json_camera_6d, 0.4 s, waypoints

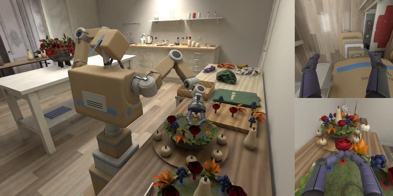R 234 138 815, -27 73 -63, -95 -10 29, 0, tips 0 -6 145, 0 7 146. L -238 -209 1279, 4 91 41, 86 18 -48, 126, tips 0 75 146, 0 -74 147. Base. Camera 648, -4 -91 -42
{"right": {"position": [0.234, 0.138, 0.815], "rotation": [-0.152, -0.676, -0.721, -0.951, -0.099, 0.293], "gripper": 0.000, "thumb": [0.000, -0.006, 0.145], "index": [0.000, 0.007, 0.146]}, "left": {"position": [-0.238, -0.209, 1.279], "rotation": [0.509, -0.374, 0.776, 0.860, 0.182, -0.476], "gripper": 0.126, "thumb": [0.000, 0.075, 0.146], "index": [0.000, -0.074, 0.147]}, "base": [0.000, 0.000, 0.000]}

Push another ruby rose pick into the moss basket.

{"right": {"position": [0.235, 0.139, 0.814], "rotation": [-0.150, -0.679, -0.718, -0.951, -0.100, 0.293], "gripper": 0.000, "thumb": [0.000, -0.002, 0.144], "index": [0.000, 0.000, 0.143]}, "left": {"position": [-0.237, -0.209, 1.279], "rotation": [0.509, -0.374, 0.775, 0.860, 0.182, -0.477], "gripper": 0.126, "thumb": [0.000, 0.075, 0.146], "index": [0.000, -0.074, 0.147]}, "base": [0.000, 0.000, 0.000]}
